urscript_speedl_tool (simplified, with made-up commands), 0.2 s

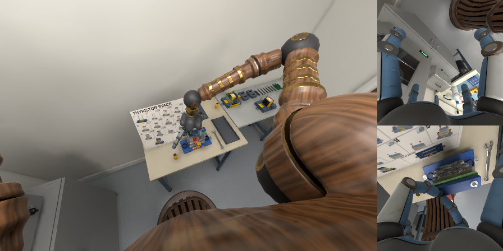R 16 677 418, -1 100 0, 74 0 -67, 14, tips 0 -17 163, 146 0 157, 0 17 162, -145 0 158. L -522 341 -185, 0 100 0, 93 0 38, 195, tips 0 110 179, 110 0 179, 0 -110 179, -110 0 179. Base. Head -22 55. Camera 855, 0 82 57, 100 0 0

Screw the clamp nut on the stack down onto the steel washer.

right: speedl(in_tool([-0.001, -0.002, 0.001, 0.02, -0.02, -1.75]), a=5)
right: rq_move(237)
right: set_thumb([0.000, 0.000, 0.000])
right: set_index([0.000, 0.000, 0.000])
right: set_middle([0.000, 0.000, 0.000])
right: set_ring([0.000, 0.000, 0.000])
left: speedl(in_tool([0.000, 0.000, 0.000, 0.00, 0.00, 0.00]), a=5)
left: rq_move(0)
left: set_thumb([0.000, 0.000, 0.000])
left: set_index([0.000, 0.000, 0.000])
left: set_middle([0.000, 0.000, 0.000])
left: set_ring([0.000, 0.000, 0.000])
set_base([0.000, 0.000, 0.00])
set_head([0.00, 0.00])
